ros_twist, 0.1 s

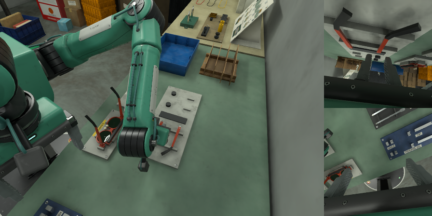R 524 -29 1019, 0 0 -100, 0 -100 0, 110. L 541 291 831, -22 76 -61, -96 -28 -1, 26. Base. Camera 768 -49 1343, -38 58 -72, 81 58 5

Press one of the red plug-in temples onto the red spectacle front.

right_twist: {linear: {x: 0.000, y: 0.000, z: 0.000}, angular: {x: 0.00, y: 0.00, z: 0.00}}
right_gripper: {position: 0.110}
left_twist: {linear: {x: 0.000, y: 0.000, z: 0.000}, angular: {x: 0.00, y: 0.00, z: 0.00}}
left_gripper: {position: 0.026}
cmd_vel: {linear: {x: 0.000, y: 0.000}, angular: {z: 0.00}}
